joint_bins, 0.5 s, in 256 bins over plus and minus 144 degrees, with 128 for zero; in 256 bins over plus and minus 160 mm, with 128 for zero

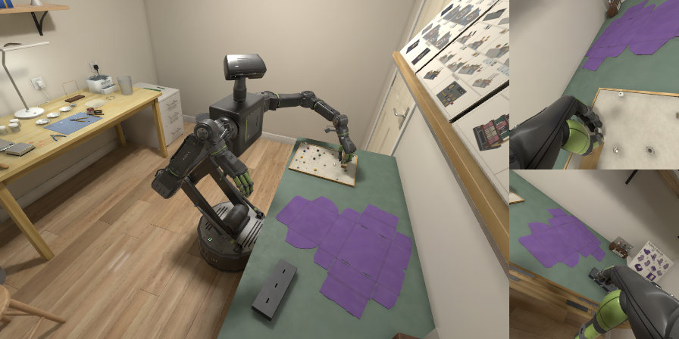R joints -25 69 82 128 94 -111 18, 256 -441 251, 0 0 -100, 100 0 0, 96, tips 15 -12 123, 21 106 124, 4 106 125, -13 107 122, -28 104 102. L joints 85 55 -89 92 85 -50 3, 561 229 67, 1 1 -100, -81 58 0, 7, tips 15 -34 124, 24 -56 126, 6 -56 125, -10 -42 58, -21 -41 52. Torso joints 354. Base. Camera 588 -1036 835, -32 73 -60, 89 45 6

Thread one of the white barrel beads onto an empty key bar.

128 128 128 128 128 128 128 255 128 128 128 128 128 128 128 128 128 128 128 128 128 128 128 131 129 131 123 134 123 120 0 128 128 128 128 128 128 128 128 128 128 128 128 128 128 128 128 128 128 128
